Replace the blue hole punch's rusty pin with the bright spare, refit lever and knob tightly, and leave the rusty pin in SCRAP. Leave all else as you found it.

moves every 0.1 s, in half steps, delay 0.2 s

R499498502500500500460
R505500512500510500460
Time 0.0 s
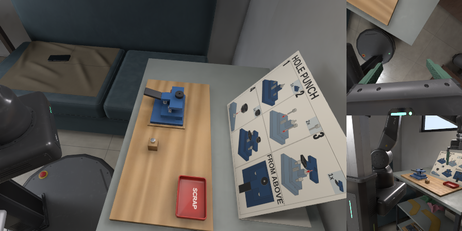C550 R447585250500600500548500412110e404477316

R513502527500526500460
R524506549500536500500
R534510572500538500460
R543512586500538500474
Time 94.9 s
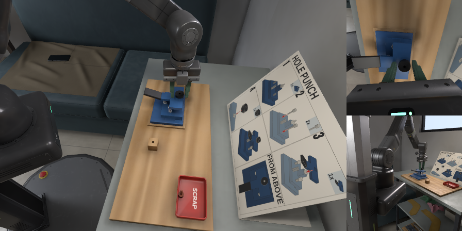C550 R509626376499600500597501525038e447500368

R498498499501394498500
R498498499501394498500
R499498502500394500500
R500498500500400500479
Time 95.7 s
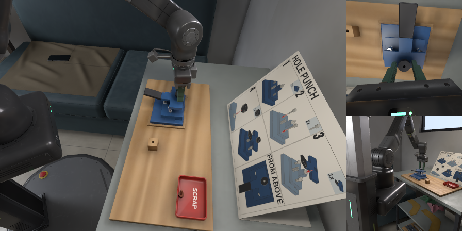C550 R509626376499600500491500600029e447500368

hold
hold
hold
R497498501501546498500
R497498501501592498500
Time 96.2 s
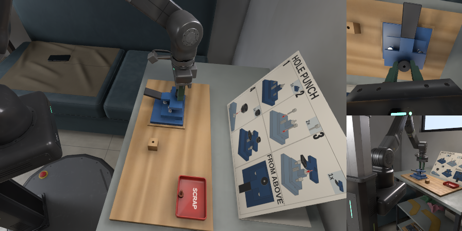C550 R509626376499600500494500600029e447500368

R497498501500606500500
R497498501502608501500
R497498501502608501500
R497498501502608501500
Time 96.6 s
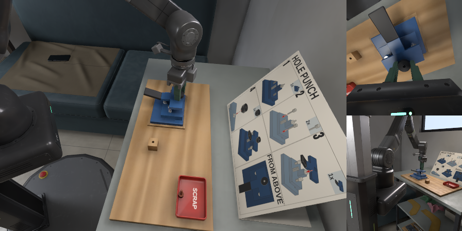C550 R509626376500600500560500580029e446499368

R497498501503608499500
R497498501503608499500
R497498501501606498500
R499498502501606498500
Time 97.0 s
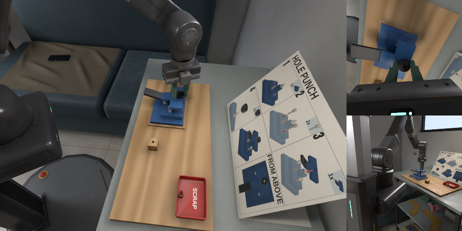C550 R509627376500600500600500510029e446499367

R499498502501608498500
R499498502501608498500
R500498500501606498500
R500498500501606498500
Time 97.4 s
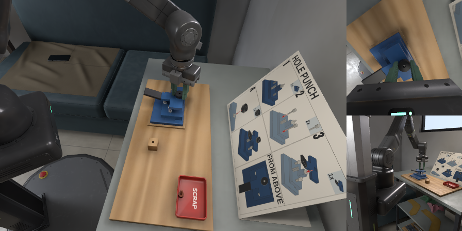C550 R509627376501600500575500434029e446499368

R500498500501608498500
R500498500501608498500
R500498500501606498500
R500498500501606498500
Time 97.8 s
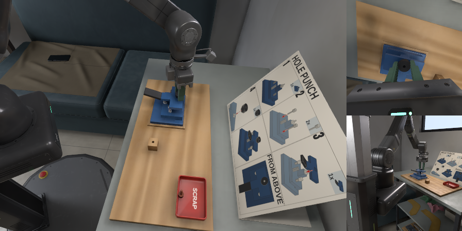C550 R509627376501600500502500400029e446499368

R498498499501608498500
R498500499501608498500
R498500499501606498500
R498500499501606498500
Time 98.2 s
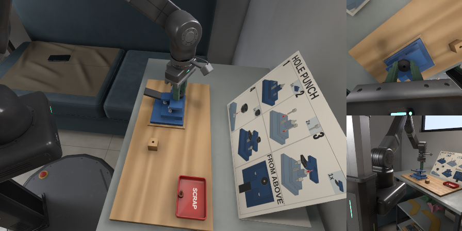C550 R509627376500600499428499430029e446500368

R498500499501608498500
R498500499501608498500
R498500499501606498500
R498500499501606498500
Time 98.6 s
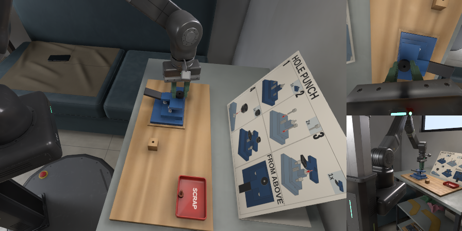C550 R509627376499600499400499505029e447500368

R498500499501608498500
R498500499501600498510
R498500499500560500509
R498500499500520500500
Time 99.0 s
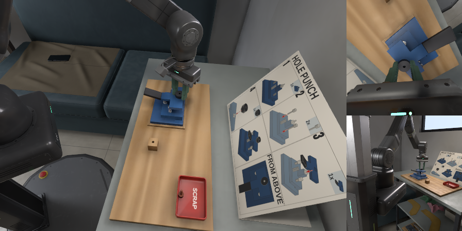C550 R509627376499600500438500579029e447500368

hold
R497498501501492498500
R497498501501454498500
R498498499498414499500
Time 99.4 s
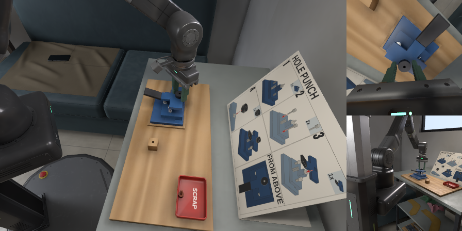C550 R509627376499600500439500580038e447500368

R500498500498398499500
R500498500500394500500
R498498499500394500500
R498498499500394500500
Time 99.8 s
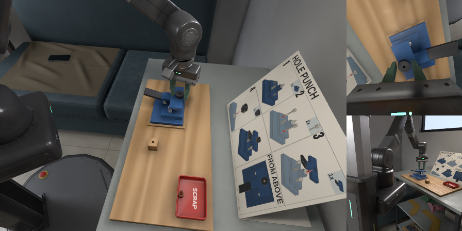C550 R509627376500600499402500519038e447500368

R497498501500394500500
R498498499500394500500
R498498499500392500500
R498498499500394500500
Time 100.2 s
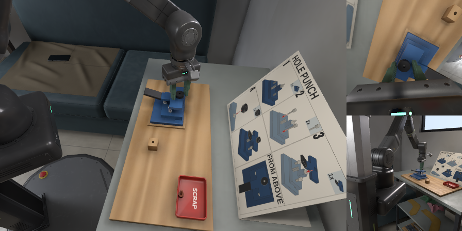C550 R509627376500600500419500442038e446500368

R497498501500394500500
R497498501500394500500
R500498500498394499500
R498498499498394499500
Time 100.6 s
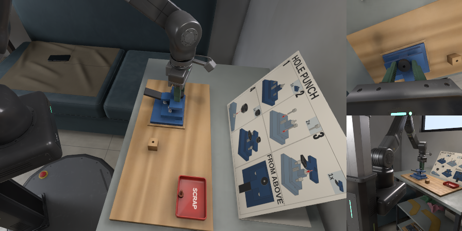C550 R509627376500600500488500401038e446499368

R497498501500394500500
R498498499500394500500
R498498499500394500500
R498498499500394500500
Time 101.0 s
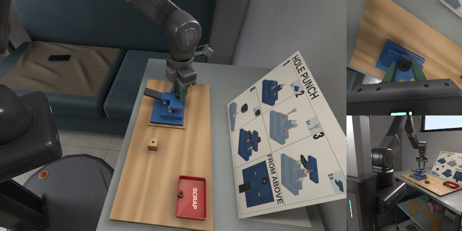C550 R509627376501600500571500430038e446499368

R498498499498394499500
R498500499498394499500
R497498501500392500500
R497498501500392500500
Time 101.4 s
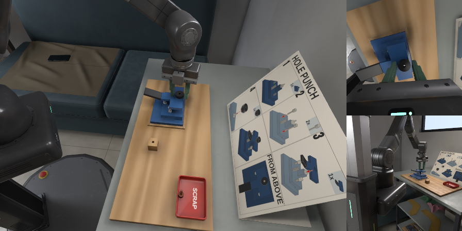C550 R509627376501600500600499494038e446499368

R498498499500394500500
R498498499498394499500
R500498500498394499500
R497498501500394500500
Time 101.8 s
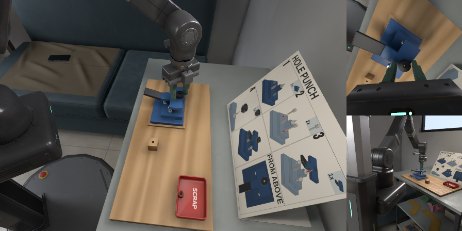C550 R509626376500600500565500576038e446499368

R498500499500394500500
R498498499500402500479
R498498499500436500500
R498498499501474498500
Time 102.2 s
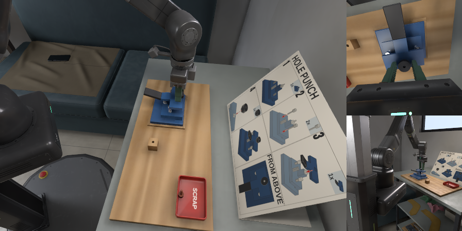C550 R509626376500600500501500600038e446499368

hold
hold
R497498501500500500500
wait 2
R498498499500542500500
R498498499500584500500
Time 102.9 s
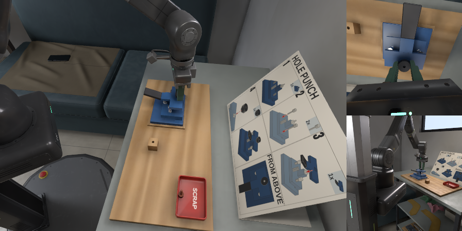C550 R509626376500600500490500599028e446499368

R498498499502596501500
R498498499502598501500
R498500499500598500500
R498500499500598500500
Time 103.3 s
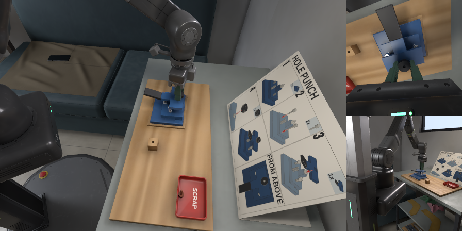C550 R509626376500600500547500588028e446499368

R498500499500598500500
R498500499500598500500
R496500498500598500500
R496500498500598500500
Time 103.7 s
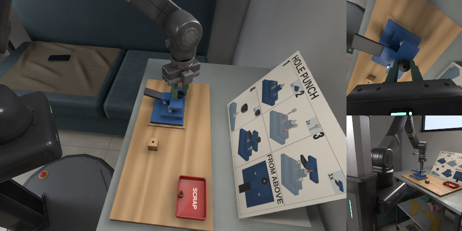C550 R509626376500600500595500532028e446499368

R496500498502598501500
R496500498502598501500
R496500500500598500500
R496500500501598503500
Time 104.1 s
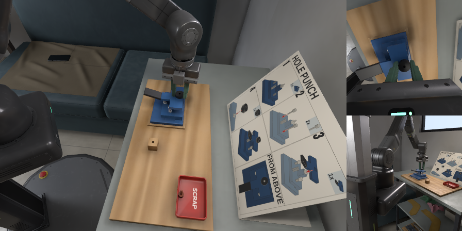C550 R509626376500600500591500458028e446499368

R496500500501598503500
R496500500502598501500
R496500500502598501500
R496500500502594501500
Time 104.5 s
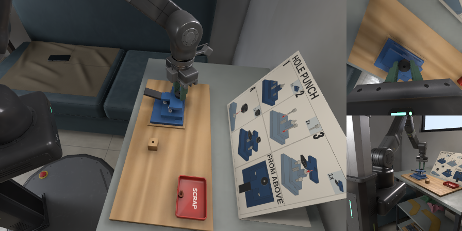C550 R509627376500600500537500407028e446499368

R496500500502580501500
R496500500502566501500
R496500500502562501500
R496500500502560501500
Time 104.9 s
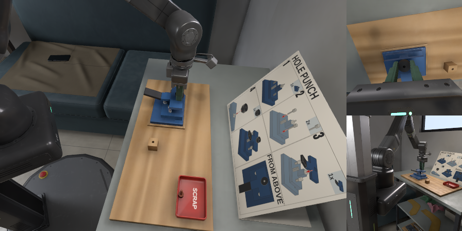C550 R509627376500600500467500405028e446499368

R495500502502558501500
R495500502502556501500
R495500502502544501500
R495500502503530499500
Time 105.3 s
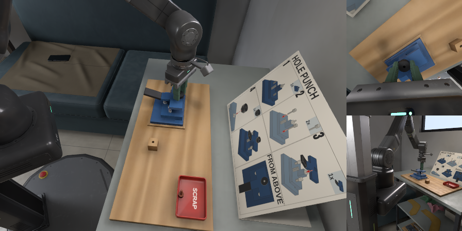C550 R509627376500600500430500428028e446499368

R495500502503524499500
R497498501500496500500
hold
R498498499
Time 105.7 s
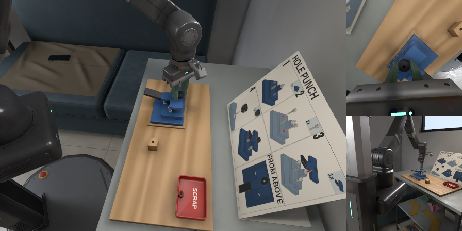C550 R509627376501600500421501439028e446499368

hold
hold
R498498499500516500500
R498498499500534500500
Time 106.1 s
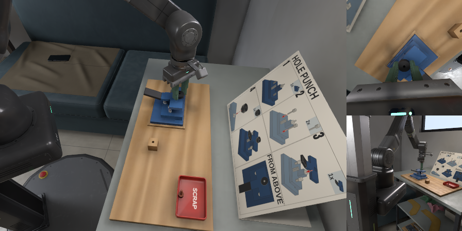C550 R509627376500600500424500435028e446499368

R498498499500544500500
R498498499500542500500
R498498499500528500500
hold
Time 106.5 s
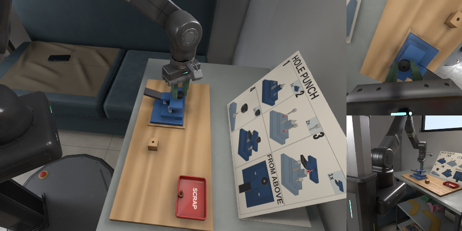C550 R509627376500600500410500457029e446499368

hold
R497498501500504500515
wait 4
R498498499
hold
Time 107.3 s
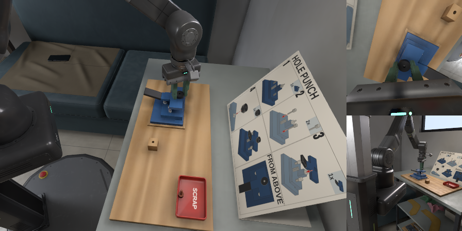C550 R509627376500600500408500461029e446499368

hold
R500496500
R498486499
R497470501
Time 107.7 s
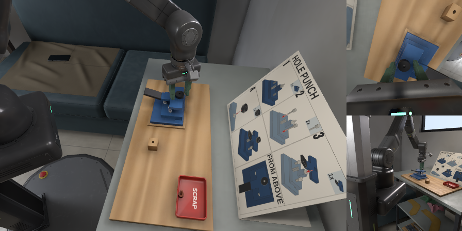C550 R509626376500600500408500462044e446499368

R493446501
R486426502
R467422503
R450430505
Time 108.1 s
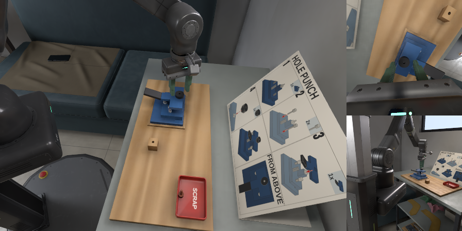C550 R508615376500600500407500462044e440494365

R436444510
R426456511
R422462511
R426466508
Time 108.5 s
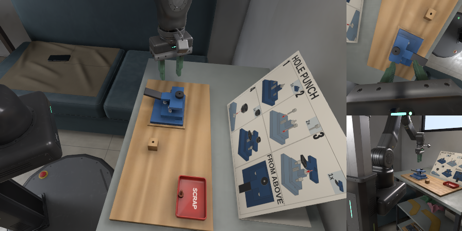C550 R497604377500600500408500462044e425484362

R443474506
R464484504
R483492502
hold
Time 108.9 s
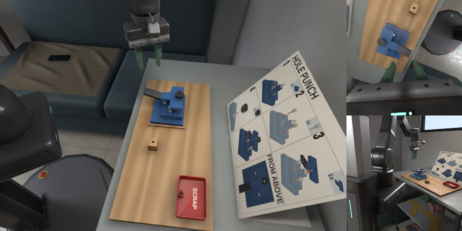C550 R483597379501600500408500462044e413479359

hold
hold
hold
hold
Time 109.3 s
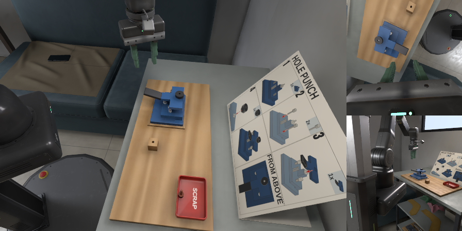C550 R481597379500600500408500462044e413479359

hold
hold
hold
hold
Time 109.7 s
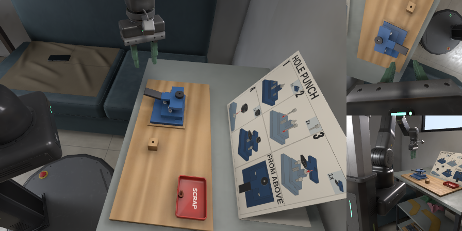C550 R482597379500600500408500462044e413479359

hold
hold
hold
hold
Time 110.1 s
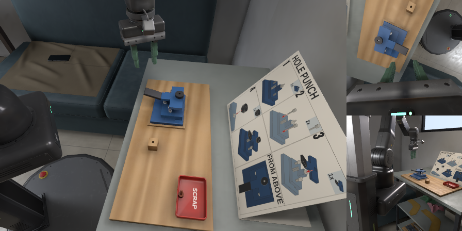C550 R482597379500600500408500462044e413479359

done
